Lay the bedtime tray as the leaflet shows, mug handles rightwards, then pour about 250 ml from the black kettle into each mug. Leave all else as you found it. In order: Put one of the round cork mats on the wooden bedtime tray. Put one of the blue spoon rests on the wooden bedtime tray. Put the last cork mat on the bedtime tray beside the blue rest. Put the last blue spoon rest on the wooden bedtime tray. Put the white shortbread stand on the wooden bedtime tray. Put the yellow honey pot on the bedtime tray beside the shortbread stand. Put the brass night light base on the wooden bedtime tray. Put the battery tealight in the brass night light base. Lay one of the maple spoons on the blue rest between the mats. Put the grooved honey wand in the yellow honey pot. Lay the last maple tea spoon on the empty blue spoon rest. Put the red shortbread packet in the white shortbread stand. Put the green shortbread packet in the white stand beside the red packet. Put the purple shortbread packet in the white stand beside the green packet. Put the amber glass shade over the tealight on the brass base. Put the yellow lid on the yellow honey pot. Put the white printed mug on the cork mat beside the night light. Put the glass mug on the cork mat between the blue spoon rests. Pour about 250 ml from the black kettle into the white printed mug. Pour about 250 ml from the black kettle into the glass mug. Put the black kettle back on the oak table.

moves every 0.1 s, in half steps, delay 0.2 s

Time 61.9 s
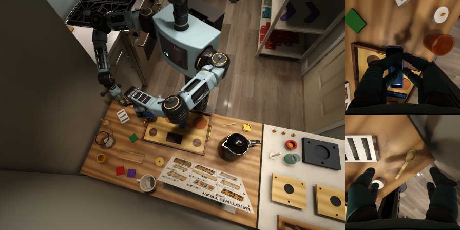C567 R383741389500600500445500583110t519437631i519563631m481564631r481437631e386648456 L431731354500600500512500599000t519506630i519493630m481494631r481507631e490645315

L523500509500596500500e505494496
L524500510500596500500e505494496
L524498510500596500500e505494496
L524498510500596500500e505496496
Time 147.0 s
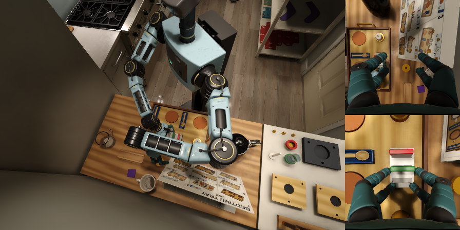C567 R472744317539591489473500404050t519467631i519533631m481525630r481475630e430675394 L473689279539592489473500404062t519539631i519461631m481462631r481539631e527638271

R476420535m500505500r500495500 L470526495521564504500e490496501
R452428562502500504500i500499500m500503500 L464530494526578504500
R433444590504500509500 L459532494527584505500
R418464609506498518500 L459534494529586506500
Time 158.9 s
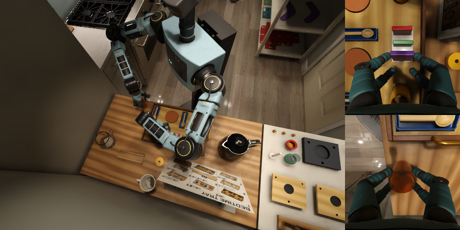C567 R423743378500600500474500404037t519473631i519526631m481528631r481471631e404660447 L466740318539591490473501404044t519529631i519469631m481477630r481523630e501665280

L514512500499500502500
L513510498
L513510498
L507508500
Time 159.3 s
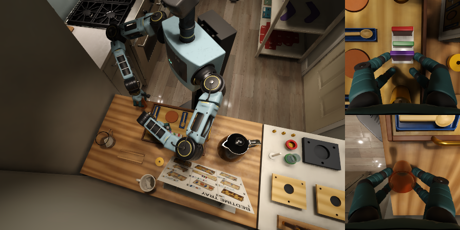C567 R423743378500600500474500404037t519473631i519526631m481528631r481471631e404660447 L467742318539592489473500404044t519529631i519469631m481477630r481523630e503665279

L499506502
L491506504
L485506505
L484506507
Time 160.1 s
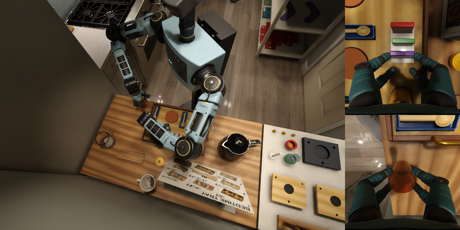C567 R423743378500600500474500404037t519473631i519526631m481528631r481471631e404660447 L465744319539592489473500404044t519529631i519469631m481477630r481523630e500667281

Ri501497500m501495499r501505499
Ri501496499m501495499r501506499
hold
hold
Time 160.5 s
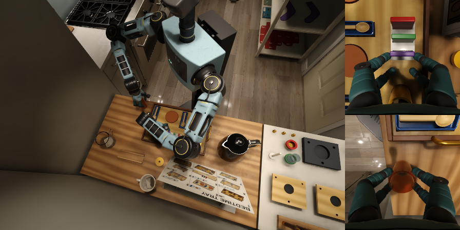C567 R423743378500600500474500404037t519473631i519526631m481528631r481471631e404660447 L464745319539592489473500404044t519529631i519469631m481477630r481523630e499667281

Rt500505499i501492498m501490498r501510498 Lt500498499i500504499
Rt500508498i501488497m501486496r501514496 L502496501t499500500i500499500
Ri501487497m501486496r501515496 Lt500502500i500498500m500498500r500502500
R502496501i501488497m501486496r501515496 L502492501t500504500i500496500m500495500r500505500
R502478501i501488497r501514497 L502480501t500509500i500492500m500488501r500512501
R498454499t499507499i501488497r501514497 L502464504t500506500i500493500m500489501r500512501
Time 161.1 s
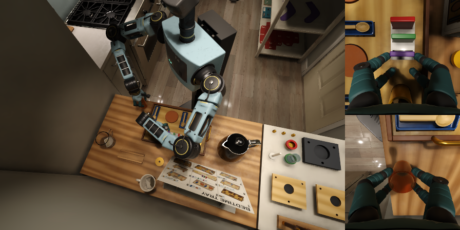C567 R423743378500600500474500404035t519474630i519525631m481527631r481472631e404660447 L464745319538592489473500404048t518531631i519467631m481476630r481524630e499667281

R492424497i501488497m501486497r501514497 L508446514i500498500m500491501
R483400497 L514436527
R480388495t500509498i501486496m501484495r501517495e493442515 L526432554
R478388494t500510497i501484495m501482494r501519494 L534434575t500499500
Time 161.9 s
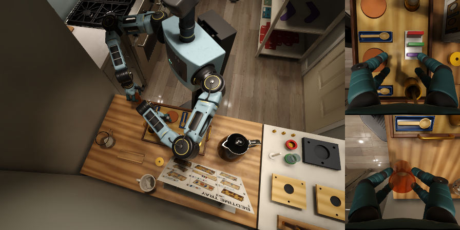C567 R418718377500600500474500404034t519474630i519525631m481526631r481473631e402648451 L469728332538592489473499404058t518537631i519463631m481464631r481536631e497663282

L515484528
L508492514
hold
Ri501482495m501480494r501520494
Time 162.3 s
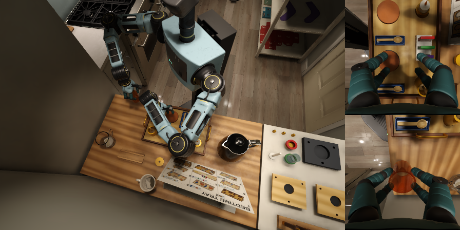C567 R417715377500600500474500404034t519474630i519525631m481526631r481473631e402647451 L473724340538592489473499404058t518537631i519463631m481464631r481536631e494663283

Ri501482495m501480494r501520494
Ri501482494m501480494r501520494
B501500503
B502500510
B504499521
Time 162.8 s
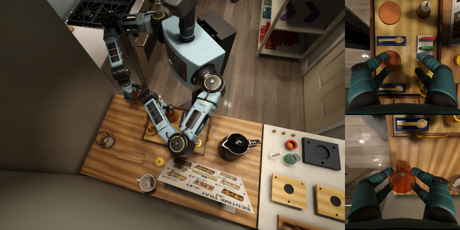C567 R417715377500600500474500403034t519474630i519525631m481526631r481473631e402647450 L473723340538592489473500404058t518537631i519463631m481464631r481536631e494663283

B507499533
B510499544
Ri501482495m501480494r501520494 B512499554
Ri501482495m501480494r501520494 B513499562
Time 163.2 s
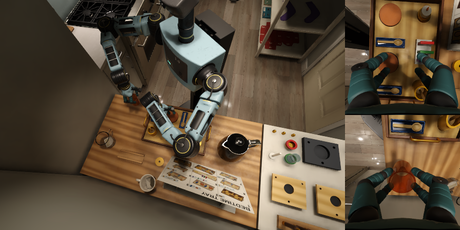C567 R417715367500600500483500401034t519474630i519525631m481526631r481473631e395647439 L476723336539592492482500402058t518537631i519463631m481464631r481536631e502663281

Ri501482494m501480494r501520494 B515499568
Ri501482494m501480494r501520494 B516499573
Ri501482494m501480494r501520494 B517498577
Ri501482494m501480494r501520494 B517498579
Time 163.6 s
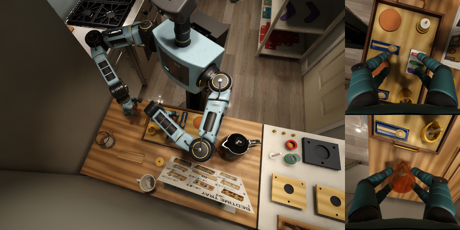C567 R419715348500600500500500400034t519474630i519525631m481526631r481473631e387647419 L483724327540592499499500400058t518537631i519463631m481464631r481536631e515663278

Ri501482494m501480494r501520494 B517499579
Ri501482494m501480494r501520494 B517499578
Ri501482494m501480494r501520494 B516499575
Ri501482494m501480494r501520494 B515499569
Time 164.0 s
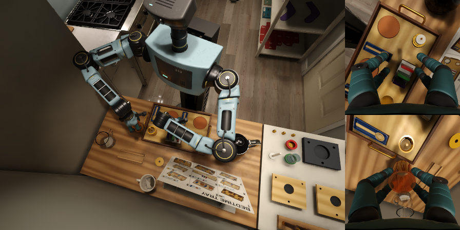C567 R427715323500600500523500403034t519474630i519525631m481526631r481473631e379647385 L494724318539592509523500403058t518537631i519463631m481464631r481536631e537663278

Ri501482494m501480494r501520494 B513499562
Ri501482494m501480494r501520494 B511499554
Ri501482494m501480494r501520494 B509499545
Ri501482494m501480494r501520494 B508499535
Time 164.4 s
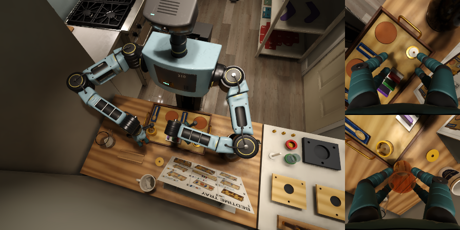C567 R440715303500600500544500410034t519474630i519525631m481526631r481473631e380647348 L506724312536592517544500410058t518537631i519463631m481464631r481536631e559663284

Ri501482494m501480494r501520494 B505499524
Ri502482494m501480494r501520494 B503500512
Ri502482494m501480494r501520494
Ri502482494m501480494r501520494
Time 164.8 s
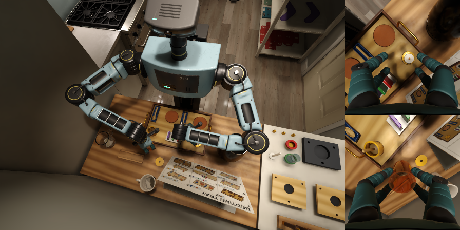C567 R446715296500600500551500414034t519474630i519525631m481526631r481473631e382647338 L511724311535592520550500414058t518537631i519463631m481464631r481536631e566663286

Ri502482494m501480494r501520494
Ri502482494m501480494r501520494
Ri502482494m501480494r501520494 L502500501
Ri502482494m501480494r501520494
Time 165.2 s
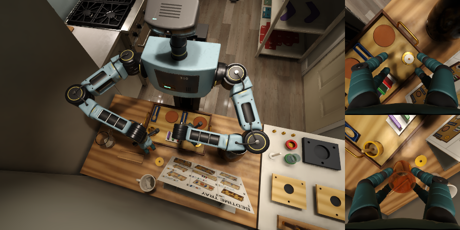C567 R446715296500600500551500414034t519474630i519525631m481526631r481473631e382647337 L511724311535592520550500414058t518537631i519463631m481464631r481536631e566663286

Ri502482495m501480494r501520494
Rt499510498i502482495m501480494r501520494
Ri502482494m501480494r501520494
Ri502482494m501480494r501520494
Ri502482494m501480494r501520494
Ri502482495m501480494r501520494
Ri502482495m501480494r501520494
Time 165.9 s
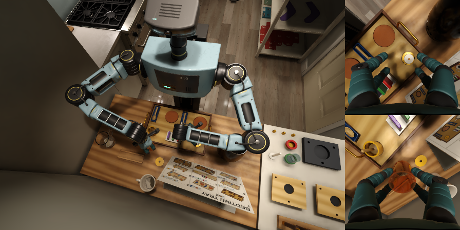C567 R446715296500600500551500414034t518474631i519525631m481526631r481473631e382647337 L511724311535592520550500414058t518537631i519463631m481464631r481536631e566663286

Ri502482495m501480494r501520494 L504492490498502503500
Ri502482494m501480494r501520494 L505482473496504507500
Ri502482494m501480494r501520494 L509466444494510513500
Ri502482494m501480494r501520494 L511452417491514518500
R516500505500504500500i502482494m501480494r501520494 L515440396488518523500
R538500507500512500500i502482494m501480494r501520494 L516434383486520527500
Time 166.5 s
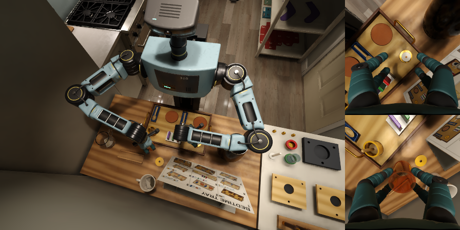C567 R446715296500600500551500414034t518474631i519525631m481526631r481473631e382647337 L511721307532593518549500413058t518537631i519463631m481464631r481536631e569661286

R571502511500524500500i502482494m501480494r501520494 L517430377487520529500
R601504515500534500500i502482494m501480494r501520494 L518428375487520529500
R625506518500544500500i502482494m501480494r501520494 L518430379489520529500
R640508521500552500500i502482494m501480494r501520494 L518434387490520527500
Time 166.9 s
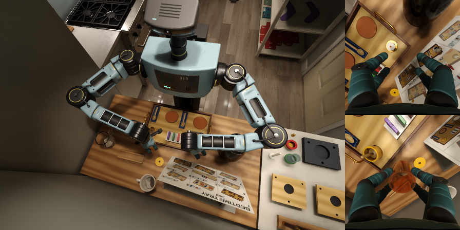C567 R452715297500600500544500410034t518474631i519525631m481526631r481473631e388648331 L514710286518598508538501407058t518537631i519463631m481464631r481536631e581653289

R646508522498554499500i502482494m501480494r501520494 L514444405491516523500
R650508524498550499500i502482494m501480494r501520494 L511458429492512516500
R651508525498546499500i502482494m501480494r501520494 L506472457494508510500
R651506525499544497500i502482494m501480494r501520494
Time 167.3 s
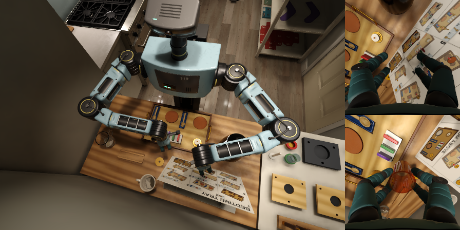C567 R472716300499600500520500402034t518474631i519525631m481526631r481473631e400650322 L516700269505600503529501404058t518537631i519463631m481464631r481536631e586649292

R647506525499544497500i502482494m501480494r501520494
R639506522499544497500i502482494m501480494r501520494 L500498500499500502500
R617512520498538499500i502482494m501480494r501520494
R591518516498530499500i502482494m501480494r501520494
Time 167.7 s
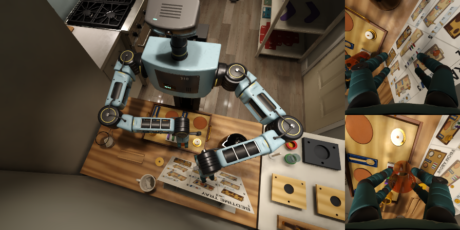C567 R497718303499600500495500400034t518474631i519525631m481526631r481473631e422654313 L517697263500600500525500403058t518537631i519463631m481464631r481536631e587648292

R558526512498520499500i502482494m501480494r501520494
R532532508499512497500i502482494m501480494r501520494
R514528504i502482494m501480494r501520494
Ri502482494m501480494r501520494
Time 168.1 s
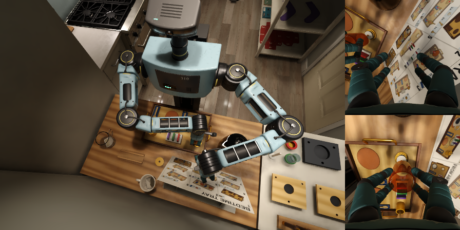C567 R514721306499600500475500403034t518474631i519525631m481526631r481473631e440658312 L517697263500600500525500403058t518537631i519463631m481464631r481536631e587649292

Ri502482495m501480494r501520494
Ri502482495m501480494r501520494
Ri502482494m501480494r501520494
Ri501482494m501480494r501520494
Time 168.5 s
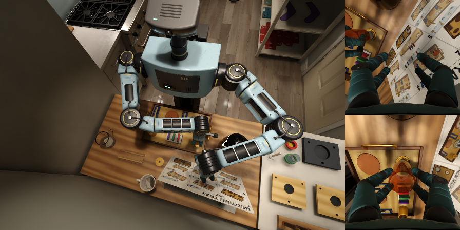C567 R516724306500600500473500404034t518474631i519525631m481526631r481473631e440659312 L517697263500600500525500403058t518537631i519463631m481464631r481536631e587649292

Ri501482494m501480494r501520494
Ri501482494m501480494r501520494
R496498502i501482494m501480494r501520494 L497498505
Ri501482494m501480494r501520494 L495498504
Ri501482494m501480494r501520494
R496500502i501482494m501480494r501520494
Ri501482494m501480494r501520494
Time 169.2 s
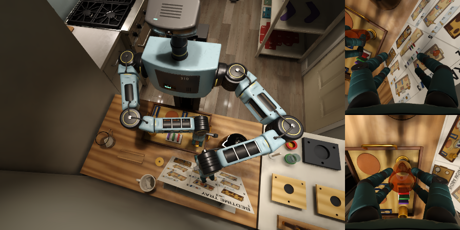C567 R515724306500600500473500404034t518474631i519525631m481526631r481473631e440659312 L517697263500600500525500403058t518537631i519463631m481464631r481536631e587649292

Ri501482494m501480494r501520494
Ri501482494m501480494r501520494
R498502503i501482494m501480494r501520494
R501514503i501482494m501480494r501520494
R502530504498500499500i501482494m501480494r501520494
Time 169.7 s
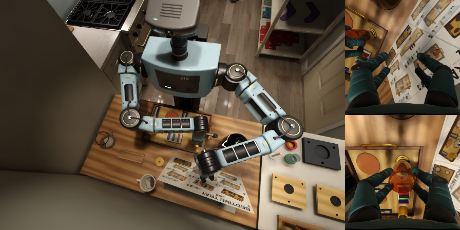C567 R515725306500600500473500404034t518474631i519525631m481526631r481473631e440659312 L516697263500600500525500403058t518537631i519463631m481464631r481536631e587649292

R501544503i501482494m501480494r501520494
R501550503i501482494m501480494r501520494
R499548502i501482494m501480494r501520494
R499542502i501482494m501480494r501520494
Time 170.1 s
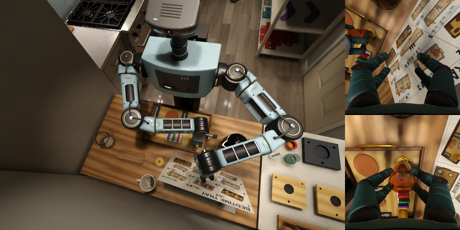C567 R516731306500600500473500404034t518474631i519525631m481526631r481473631e441661313 L516697263500600500525500403058t518537631i519463631m481464631r481536631e587649292

R498534503i501482494m501480494r501520494
R498526503i501482494m501480494r501520494
Ri501482494m501480493r501520494
Ri501482494m501480493r501520494
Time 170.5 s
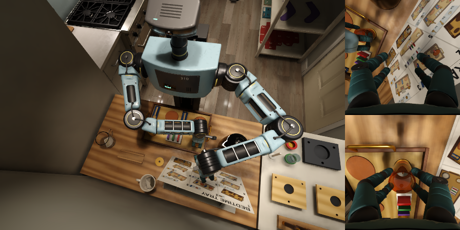C567 R516737306500600500473500404034t518474631i519525631m481526631r481473631e441664314 L516697263500600500525500403058t518537631i519463631m481464631r481536631e587649292

Ri501482494m501480494r501520494
Ri501482494m501480494r501520494
Ri501482494m501481494r501520494
Rt500510498i501483494m501481494r501519494
Rt500505499i501492498m501491498r501510498
Rt500499500i500501500m500501500r500499500
R499498502t500498500i500502500m500502500r500498500
R499496502t500496500i500504500m500504500r500496500
R497484501t500496500r500496500
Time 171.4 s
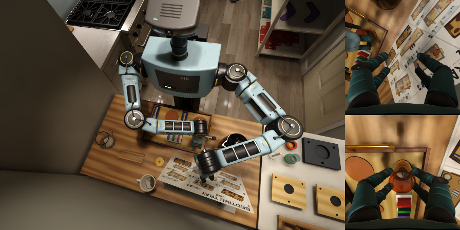C567 R516738306500600500473500404038t519472631i519527631m481528631r481471631e442665314 L516697263500600500525500403058t518537631i519463631m481464631r481536631e587649292

R496466502t500499500i500501500m500501500r500499500
R478454501500510500500t500488500i500513500m500512500r500488500
R455452496500528500500t500477500i500525500m500524500r500477500
R423460492500550500500t500476500i500526500m500525500r500477500
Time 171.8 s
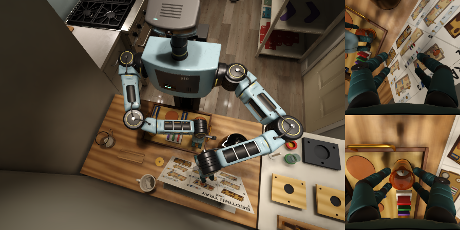C567 R515734306500600500472500404047t519468631i519531631m481532631r481467631e440663313 L517697263500600500525500403058t518537631i519463631m481464631r481536631e587649292

R394474486500570500500t500484500r500484500
R373484485500582500500
R362490483502588501500
R358490483502590501500
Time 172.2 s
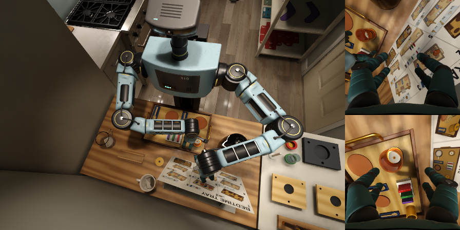C567 R500729304501600499442500418095t519444631i519555631m481556631r481445631e425660314 L516697263500600500525500403058t518537631i519463631m481464631r481536631e587649292

R353492482502590501500r500499500
R349492482501586503500 L488504509
R347492481501582503500 L467510519
R352492481501580503500 L435522533
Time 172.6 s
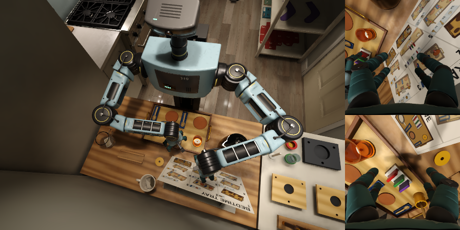C567 R480727301501600500413501451097t519443631i519556631m481557631r481443631e409659318 L516697263500600500525500403058t518537631i519463631m481464631r481536631e587649292

R360492484500580500500 L404532544e429510466
R368492485500582500500 L382542554
R376492487500586500500 L369546560
R379492486502588501500 L364548564
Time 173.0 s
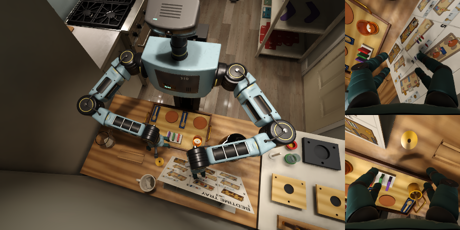C567 R456726297501600499400501495097t519443631i519556631m481557631r481443631e390657330 L505701268500600500525500403058t518537631i519463631m481464631r481536631e581650289

R382494486502590501500 L363550566
R380494485501590503500 L363550566
R377492485499590502500 L363550566
R377492485499586502500 L365554562
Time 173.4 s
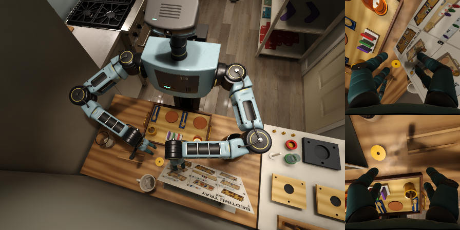C567 R433725294501600500413501550097t519443631i519556631m481557631r481443631e378655345 L480710279501600500525500403058t518537631i519463631m481464631r481536631e556655283

R384492487500580500500 L368562557
R401492488500568500500 L389580535
R424494490501552503500 L418604503
R453496492501534503500 L459618472
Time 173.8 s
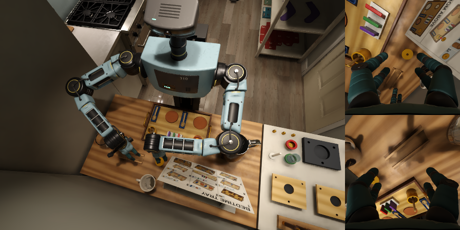C567 R414724291501600499445501584097t519443631i519556631m481557631r481443631e373654355 L458721287501600500525500403058t518537631i519463631m481464631r481536631e535660285

L492620448
L512604446
R502498501 L516582458
L512554477
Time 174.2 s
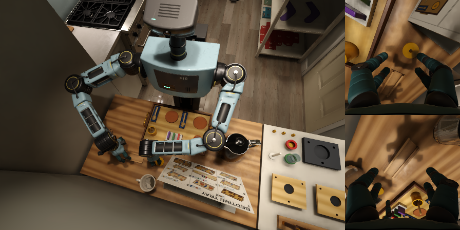C567 R408724290500600500458500591097t519443631i519556631m481557631r481443631e372653356 L453739281501600501525501403058t518537631i519463631m481464631r481536631e528668290

L506530490
hold
hold
L504500500
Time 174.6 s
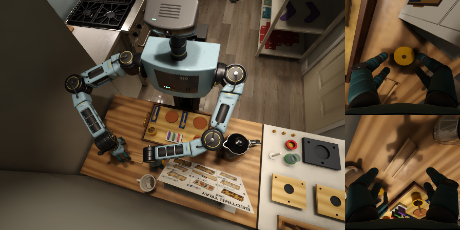C567 R408723290500600500458500591097t519443631i519556631m481557631r481443631e372653357 L454747278500600500525500403058t518537631i519463631m481464631r481536631e527671291

hold
hold
hold
R503498502 L504498500
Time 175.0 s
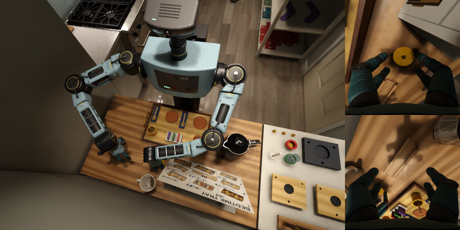C567 R408723290500600500458500591097t519443631i519556631m481557631r481443631e372653357 L455747278500600500525500403058t518537631i519463631m481464631r481536631e528671291

R506498501 L507498500
hold
hold
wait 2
L503504502496510500500t500497500i500504500m500503500r500497500
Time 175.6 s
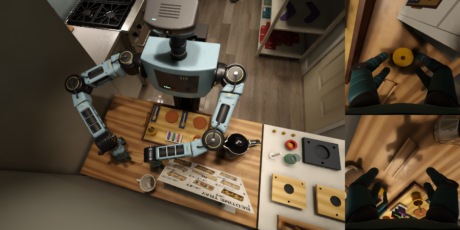C567 R408723290500600500458500591097t519443631i519556631m481557631r481443631e372653356 L455747278500600500525500403058t518537631i519463631m481464631r481536631e528671291

L503508502494520499500t500496499i500505499m500506499r500495499
L506514501489532498500t500498500i500503500m500503500r500498500
L506516501487538499500t500496499i500506499m500507499r500493499
L506520501488534500500t501500500i500500501m500499500r500501500
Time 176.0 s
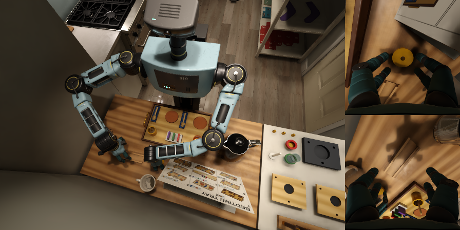C567 R408723290500600500458500591097t519443631i519556631m481557631r481443631e372653356 L455748278500600497517497401051t518534631i519466631m481467631r481533631e528671291

L505522503491526499500t500501500i500499500r500501500
L503524502
L503526502t500494500i500505500m500505500r500495500
L502520501t500492500i500507500m500507500r500493500
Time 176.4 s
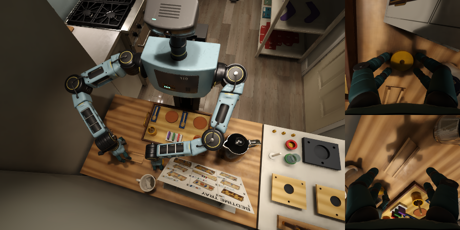C567 R408723290500600500458500591097t519443631i519556631m481557631r481443631e372653356 L456752278500600492500492400051t519534631i519467631m481467631r481533631e528671291

L504512500t500495499i500508499m500507499r500493499
Lt500496500i500504500m500503500r500496500
L503502502t500496500i500505500m500499500r500501500
Lt500495500i500508499m500508499r500492499
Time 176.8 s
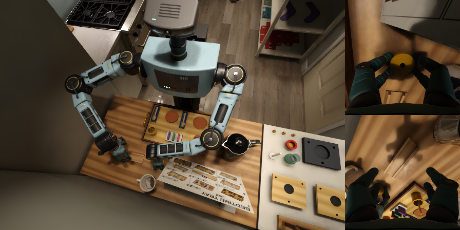C567 R408723290500600500458500591097t519443631i519556631m481557631r481443631e372653356 L456754278500600491499491400038t519527631i519473631m481472631r481528631e527673292

Lt500490497i500518495m500518495r500482495
L502500501t500485495i500525491m500526492r500474492
Lm500524492
Lt500491497i500516495m500516495r500483495
hold
